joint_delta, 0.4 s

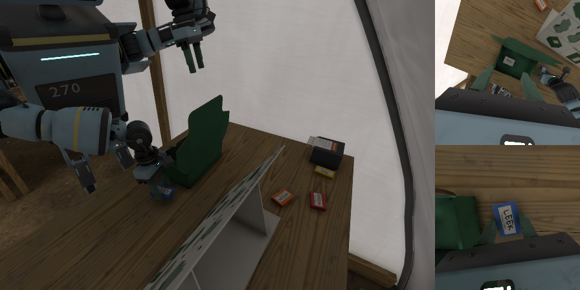R joints 102 1 -107 67 82 -62 41, 556 45 49, 19 10 -98, 48 -88 0, 45. L joints 138 57 -92 113 99 -103 83, 446 298 383, 22 12 -97, 46 -89 0, 61. Torso joints 463. Base. Camera 1013 -153 544, -59 58 -56, 69 72 1

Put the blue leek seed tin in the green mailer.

R563640492746473479601490 L499500499501499501500500 B500500500
